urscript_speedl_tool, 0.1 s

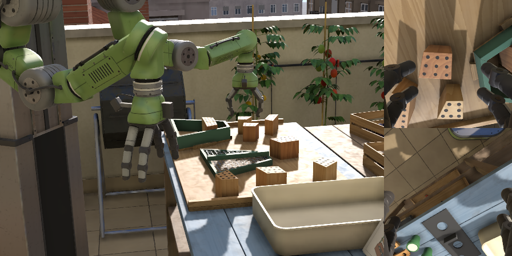R -97 384 1110, 0 100 0, 42 0 91, 126, tips 18 -74 147, 18 74 147, -18 74 147, -18 -74 147. L 177 496 1970, -1 100 -1, -99 -1 15, 80, tips 18 48 147, 18 -48 147, -18 -48 147, -18 48 147. Base. Camera 613, -1 27 96, 100 3 0

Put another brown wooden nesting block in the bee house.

speedl(in_tool([0.000, -0.003, 0.001, 0.00, 0.00, 0.00]), a=5) # right
rq_move(0) # right
set_thumb([0.000, 0.000, 0.000]) # right
set_index([0.000, 0.000, 0.000]) # right
set_middle([0.000, 0.000, 0.000]) # right
set_ring([0.000, 0.000, 0.000]) # right
speedl(in_tool([0.011, -0.051, 0.042, 0.01, -0.02, 0.09]), a=5) # left
rq_move(94) # left
set_thumb([0.000, 0.000, 0.000]) # left
set_index([0.000, 0.000, 0.000]) # left
set_middle([0.000, 0.000, 0.000]) # left
set_ring([0.000, 0.000, 0.000]) # left
set_base([0.000, 0.000, 0.00])
